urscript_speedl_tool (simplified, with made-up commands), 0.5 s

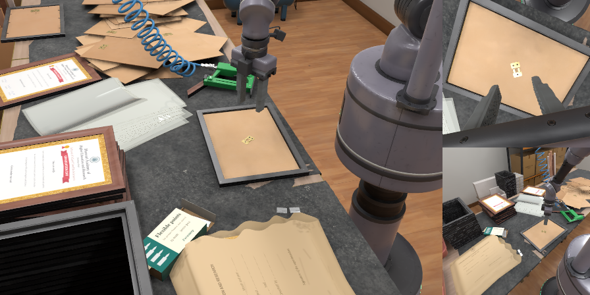R 88 667 1050, -1 100 0, 75 0 -66, 52. Camera 802, 1 62 79, 100 -2 0

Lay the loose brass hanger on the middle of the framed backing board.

speedl(in_tool([0.001, 0.001, -0.008, 0.00, 0.00, 0.00]), a=5)
rq_move(135)
